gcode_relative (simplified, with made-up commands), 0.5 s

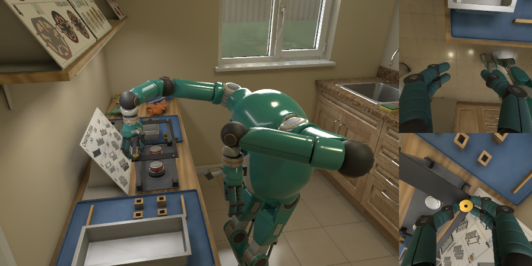R 554 -111 185, 0 1 -100, 93 37 0, 18, tips 0 -19 145, 12 17 147, -12 16 147. L 360 342 200, 1 1 -100, -25 -97 -1, 57, tips 0 38 145, 12 -37 147, -12 -37 147. Base. Camera 722 940 775, -36 -83 -43, -91 41 -1

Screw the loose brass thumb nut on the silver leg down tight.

T1 G91 G1 X-0.4 Y2.3 Z0.2 A-0.3 B0.7 C-59.5 S0.3
T1 M100 (thumb) 0.0 16.4 -9.6
T1 M100 (index) 0.0 -12.4 -6.6
T1 M100 (middle) 0.0 -13.3 -6.7
T2 G91 G1 X0.0 Y0.0 Z0.0 A0.0 B0.0 C0.0 S57.6
